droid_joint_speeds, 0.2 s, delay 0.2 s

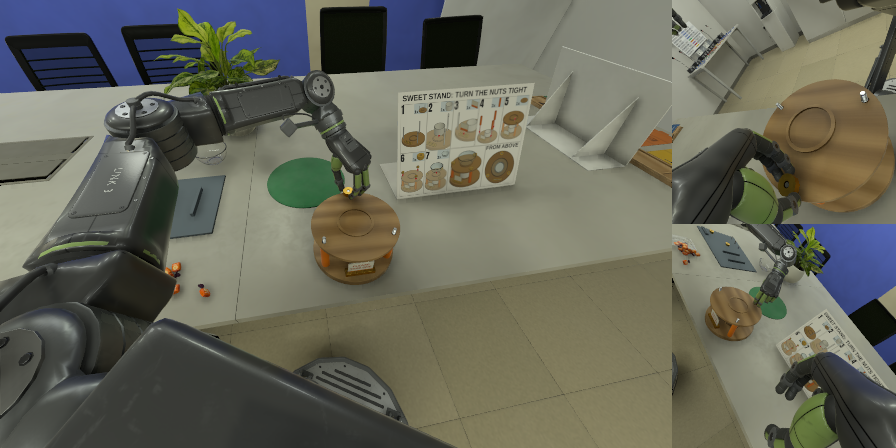R joints 130 67 -97 89 -54 89 151, 423 -319 345, -2 -2 -100, 51 86 -3, 36, tips 15 21 125, 23 72 125, 6 73 125, -10 40 66, -22 39 60. L joints 96 38 -96 75 131 -78 -75, 501 143 130, 0 0 -100, 31 95 0, 19, tips 16 -29 124, 24 -63 125, 6 -64 125, -10 -42 56, -22 -42 51. Torso joints 295. Base. Head 20 50. Camera 93 25 509, 60 22 -77, 34 -94 0

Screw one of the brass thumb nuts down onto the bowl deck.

[0.01, 0.00, 0.00, 0.01, 0.00, 0.00, 0.01, 0.62, 0.000, 0.000, 0.000, 0.000, 0.000, 0.000, 0.000, 0.000, 0.000, 0.000, 0.000, 0.000, 0.000, 0.000, 0.000, -0.05, -0.66, 0.04, -0.76, -0.37, -1.12, -1.61, 0.96, 0.000, 0.000, 0.000, 0.000, 0.000, 0.000, 0.000, 0.000, 0.000, 0.000, 0.000, 0.000, 0.000, 0.000, 0.000, -0.001, 0.000, 0.000, 0.00, 0.00, 0.00]
